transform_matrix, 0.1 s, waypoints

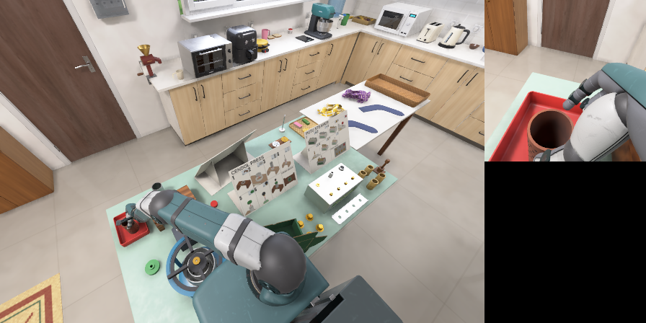R 690 380 106, 6 53 -85, 99 -11 0, 45, tips 16 4 125, 14 84 126, 7 44 64. Base. Camera 6 131 1063, 55 -36 -76, -55 -84 0
matrix: 0.095 0.993 0.064 0.690 0.843 -0.115 0.526 0.380 0.530 0.004 -0.848 0.106; gripper: 0.045; thumb: 0.016 0.004 0.125; index: 0.014 0.084 0.126; middle: 0.007 0.044 0.064
base: 0.000 0.000 0.000

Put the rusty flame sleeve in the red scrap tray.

matrix: 0.088 0.994 0.058 0.689 0.844 -0.105 0.526 0.372 0.529 0.003 -0.848 0.123; gripper: 0.062; thumb: 0.016 -0.006 0.125; index: 0.015 0.099 0.126; middle: 0.007 0.045 0.069
